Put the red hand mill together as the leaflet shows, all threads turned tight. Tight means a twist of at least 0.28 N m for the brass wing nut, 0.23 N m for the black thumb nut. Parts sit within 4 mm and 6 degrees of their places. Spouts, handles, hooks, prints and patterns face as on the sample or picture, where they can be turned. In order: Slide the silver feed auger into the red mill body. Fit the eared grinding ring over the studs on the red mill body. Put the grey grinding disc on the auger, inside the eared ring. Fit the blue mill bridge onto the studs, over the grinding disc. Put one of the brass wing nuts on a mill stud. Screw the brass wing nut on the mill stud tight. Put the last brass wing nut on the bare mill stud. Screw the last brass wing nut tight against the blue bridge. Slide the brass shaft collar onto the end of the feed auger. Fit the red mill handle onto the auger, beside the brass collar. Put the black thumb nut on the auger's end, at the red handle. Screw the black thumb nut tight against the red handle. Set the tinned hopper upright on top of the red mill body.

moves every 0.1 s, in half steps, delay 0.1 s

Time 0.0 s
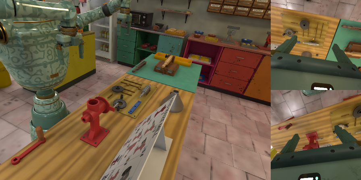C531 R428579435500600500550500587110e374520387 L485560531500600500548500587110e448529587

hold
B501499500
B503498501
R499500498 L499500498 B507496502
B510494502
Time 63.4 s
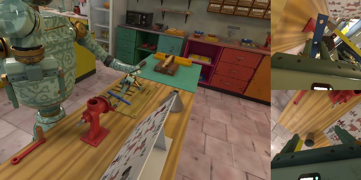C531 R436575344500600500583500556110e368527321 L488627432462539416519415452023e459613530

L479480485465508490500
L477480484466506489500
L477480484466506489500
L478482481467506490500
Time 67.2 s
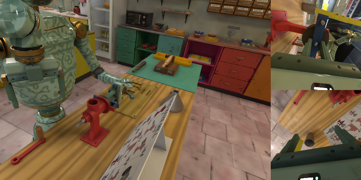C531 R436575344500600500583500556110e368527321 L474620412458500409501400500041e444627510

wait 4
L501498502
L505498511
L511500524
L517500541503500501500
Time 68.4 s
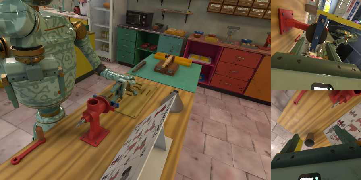C531 R436575344500600500583500556110e368527321 L480621425459505409507401491063e447624521

L517508534529498522500
L516508532529498522500
L516508532529496522500
L515510533530494521500
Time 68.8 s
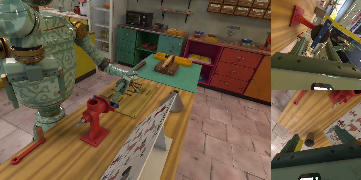C531 R436575344500600500583500556110e368527321 L484623433459518411524408470063e452618529

L515510533530494521500
L516510532529492522500
L517508534529490522500
L516508535529490519500
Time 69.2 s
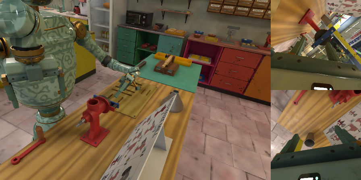C531 R436575344500600500583500556110e368527321 L487625440461531414541422453063e456611537

L516508535529490519500
L517510534529488519500
L517510534529488519500
L516508535529486519500
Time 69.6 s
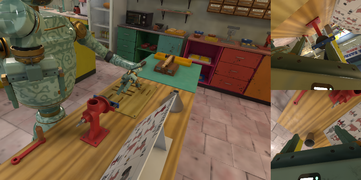C531 R436575344500600500583500556110e368527321 L491628448463544418556441442063e460604542

L516508535526484519500
L516508535526484519500
L518508536528484518500
L517510534528482518500
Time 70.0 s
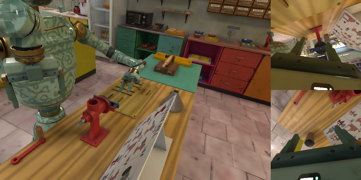C531 R436575344500600500583500556110e368527321 L495629455465555424571463440063e462597547

L517508534527482516500
L516508535527482516500
L517508537527480516500
L518508536526478514500
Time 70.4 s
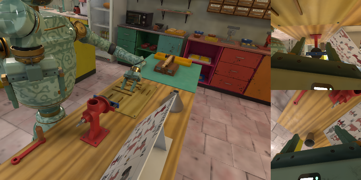C531 R436575344500600500583500556110e368527321 L499631463468566432583484446063e464591550

L518508536528478513500
L516508535528478513500
L516508535525476512500
L518508536524474511500
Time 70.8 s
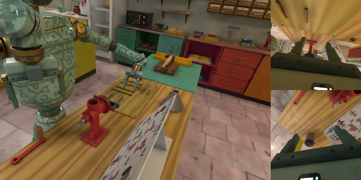C531 R436575344500600500583500556110e368527321 L503633471473576441592503461063e465586552

L518506536524474511500
L517506537525474510500
L516508535525474510500
L518508536524474508500
